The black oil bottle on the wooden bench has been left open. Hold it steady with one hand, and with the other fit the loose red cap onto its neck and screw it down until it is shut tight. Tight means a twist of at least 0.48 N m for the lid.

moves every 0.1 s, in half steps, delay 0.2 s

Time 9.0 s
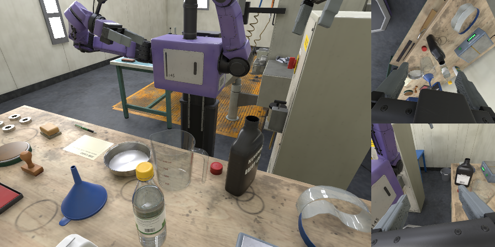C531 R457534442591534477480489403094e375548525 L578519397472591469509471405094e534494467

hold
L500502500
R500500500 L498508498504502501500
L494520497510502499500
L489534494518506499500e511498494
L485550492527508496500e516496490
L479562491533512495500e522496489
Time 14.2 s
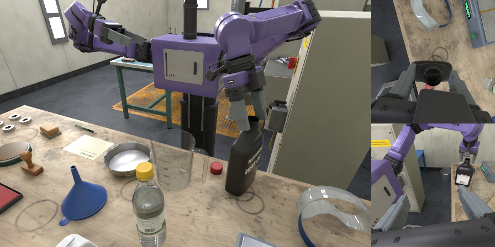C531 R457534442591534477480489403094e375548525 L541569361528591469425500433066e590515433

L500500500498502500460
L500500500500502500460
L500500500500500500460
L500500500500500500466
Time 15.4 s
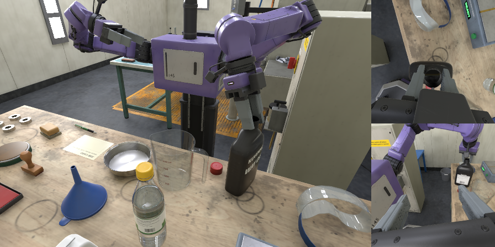C531 R457534442591534477480489403094e375548525 L542569361528591469425500434034e590516433

L541472563500522500500e584540532
L550482586500532500500e613580531
L549490596500540502500e616612525
L531496589500542502500e592612518
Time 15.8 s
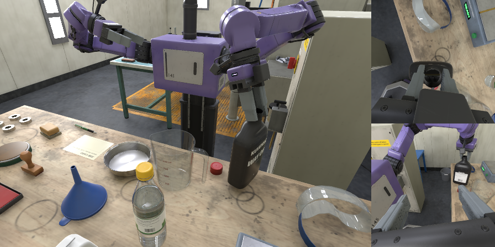C531 R457534442591534477480489403094e375548525 L545565366526591467421500438034e596517437

L508498582500544500500e565598512
L482498570500544500500e536566505
L461498563500544500500e516542498
L442496552500546500500e501518492
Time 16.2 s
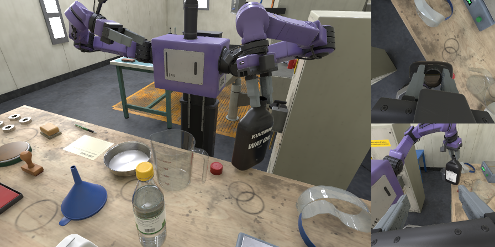C531 R458534442591534477480489403094e375548525 L551564381517591462409500459034e613535440

L429498544500546500500
L414498534500546500500
L403498528500546500500
L392498523500546500500
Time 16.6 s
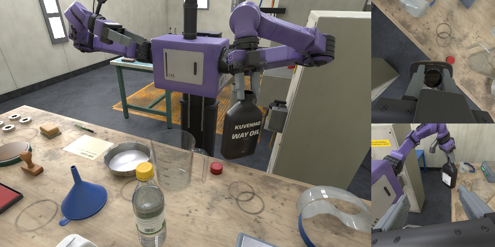C531 R457534442591534477480489403094e375548525 L543564390506591459401500484034e614540439

L382498519500546500500e445456464
L377498512498544500500e433452462
L374498508500544500500e425452461
L372498502500544500500
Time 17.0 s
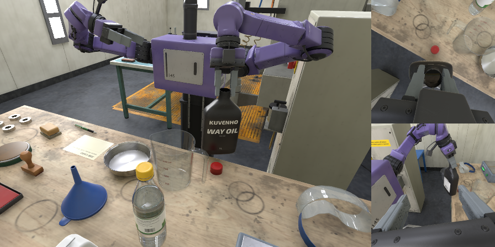C531 R457534442591534477480489403094e375548525 L526564394495591459401500511034e608533435

L375498500500542500500
L381500497498538500500
L395502497498534500500e424488465
L426512497500524500500e445500472
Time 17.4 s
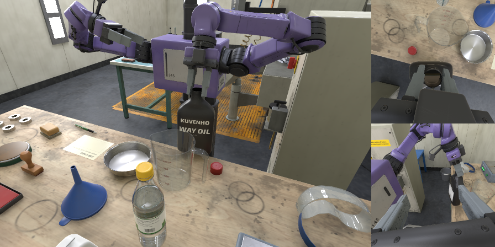C531 R457534442591534477480489403094e375548525 L505564395486591462406500535034e595526428

L456522500500516502500
L480526499
L494524499
L500516500
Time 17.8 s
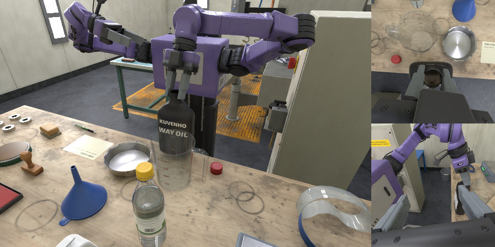C531 R457534442591534477480489403094e375548525 L490566394480591464413500549034e585524423

hold
L500502502
hold
hold
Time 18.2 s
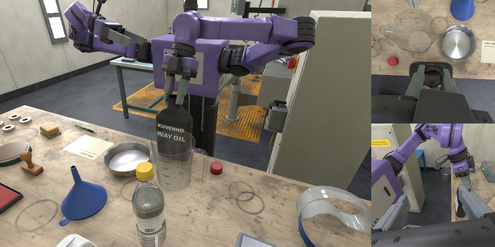C531 R457534442591534477480489403094e375548525 L489569394479591464414500551034e584526423

hold
R504516488502502500492 L500504500502500500536
R510534473 L500500500
R517560454504506501500 L503486505
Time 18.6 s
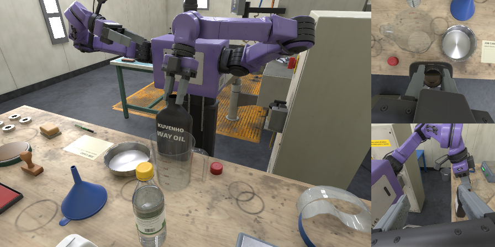C531 R457534442591534477480489403094e375548525 L489569394479591464414500551034e584525423

R521580436504508501500 L511466510
R525594427506510501500 L527442512505500497500
R527602423506510501500 L546428507509500493500
R528606419508510501500 L567438482518500488500e524494516
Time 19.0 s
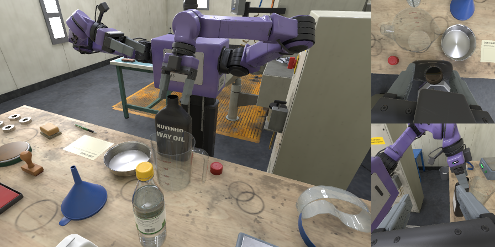C531 R459543435591535475477490403086e375549521 L490567395479591464414500551070e585525423

R530606417506512499500 L586458454526500486500e523508505
R530608417508512499500 L597476433531500482500e516514498
R529608415506512499500 L602488426533500481500e508510497
R526606419506512501500 L599506428533500479500e503512494
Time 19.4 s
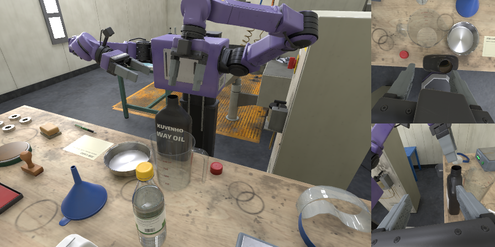C531 R464560422589536472472494404086e376552511 L499557393483595472414500551070e589523426

R525598425506510501500 L595530433531500480500
R521584438506510501500 L579562443527500484500
R517564450 L561592456520500487500
R511538469502506500500 L538612473
